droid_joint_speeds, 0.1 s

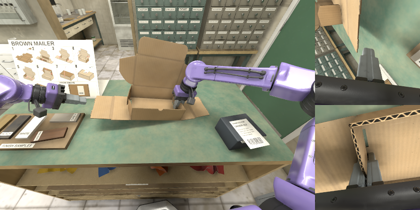R joints 131 41 47 98 -32 -75 58, 535 -177 17, 7 23 -97, -2 97 23, 7. L joints 136 68 47 99 -17 -62 33, 557 250 102, 33 -72 -61, 3 66 -75, 0. Torso joints 615. Base. Head -9 45. Camera 129 -12 454, 70 -11 -70, -16 -99 0

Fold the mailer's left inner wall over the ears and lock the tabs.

[-0.08, 0.10, 0.07, 0.02, 0.01, 0.05, -0.10, 1.00, 0.00, 0.02, 0.00, 0.01, 0.00, -0.01, -0.01, 1.00, 0.002, 0.000, 0.000, 0.00, 0.00, 0.00]
